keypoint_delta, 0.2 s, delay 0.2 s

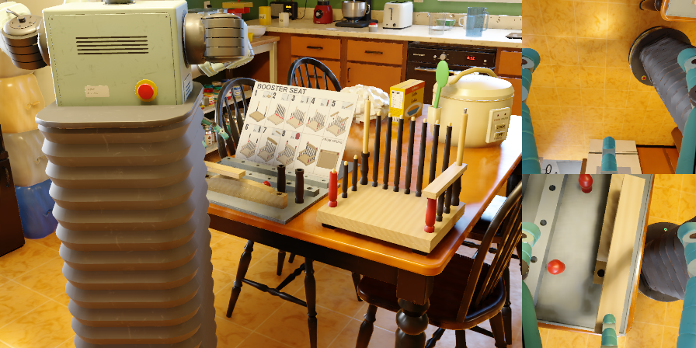R -186 563 1687, 51 80 -31, -73 22 -65, 142, tips 0 -82 147, 71 41 147, -71 41 146. L -553 249 1763, 0 100 0, 100 0 -2, 142, tips 0 82 147, 71 -41 147, -71 -41 147. Base. Camera 712, -1 36 93, 100 2 0

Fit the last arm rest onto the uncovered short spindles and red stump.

R543500539t500500501i500500500m503498502 L500500500500500500500500500 B500500500
